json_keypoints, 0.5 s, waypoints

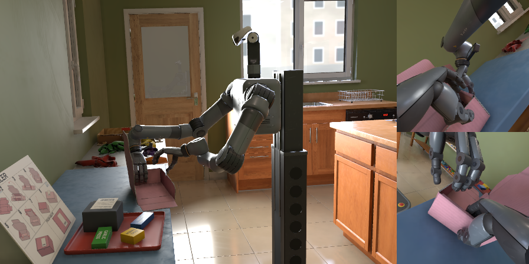R 596 -89 828, -2 11 -99, -20 97 12, 19, tips 17 40 122, 26 75 125, 6 76 124, -15 75 121. L 496 -82 892, 54 -17 -83, -79 25 -56, 52, tips 17 -12 123, 27 -81 125, 6 -81 125, -16 -81 121. Base. Camera 485 1763 1351, -9 -98 -16, -99 10 -4
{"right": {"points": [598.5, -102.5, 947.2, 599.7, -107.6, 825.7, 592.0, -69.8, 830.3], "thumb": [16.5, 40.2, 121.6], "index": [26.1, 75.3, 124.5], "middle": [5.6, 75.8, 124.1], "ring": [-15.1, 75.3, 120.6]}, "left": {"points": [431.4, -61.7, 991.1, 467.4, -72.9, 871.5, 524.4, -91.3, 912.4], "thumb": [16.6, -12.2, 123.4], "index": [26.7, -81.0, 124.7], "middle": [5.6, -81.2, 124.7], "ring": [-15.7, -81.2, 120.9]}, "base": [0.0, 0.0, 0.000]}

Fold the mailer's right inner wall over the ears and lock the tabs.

{"right": {"points": [598.6, -102.4, 947.4, 598.0, -98.5, 827.0, 594.0, -78.8, 829.4], "thumb": [21.4, 67.7, 108.6], "index": [25.0, 55.8, 119.8], "middle": [5.6, 66.4, 121.7], "ring": [-15.0, 69.7, 119.6]}, "left": {"points": [431.3, -61.9, 991.1, 467.4, -73.0, 871.6, 524.3, -91.4, 912.5], "thumb": [16.5, -12.0, 123.4], "index": [27.1, -80.3, 124.6], "middle": [5.6, -81.4, 124.7], "ring": [-16.0, -81.3, 120.9]}, "base": [0.0, 0.0, -0.001]}
